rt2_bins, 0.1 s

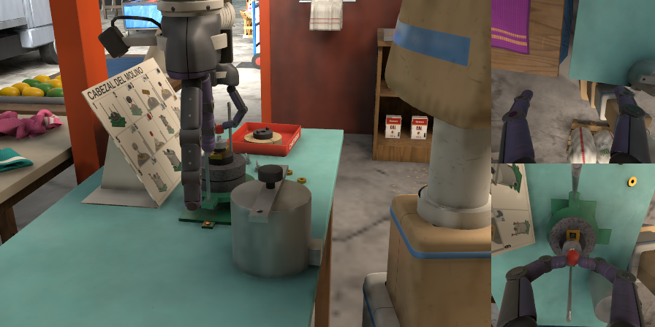R 425 -263 178, 0 0 -100, -98 18 0, 14, tips 0 -16 130, 0 14 130. L 392 339 328, 0 0 -100, 0 -100 0, 126, tips 0 75 146, 0 -74 147. Base. Camera 327 846 522, 4 -93 -36, -100 -3 -3

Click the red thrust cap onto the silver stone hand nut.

0 129 128 126 128 128 127 255 128 128 128 128 128 128 128 128 128 128 128 128 0 128 128 128 128 128 128 128 128 128
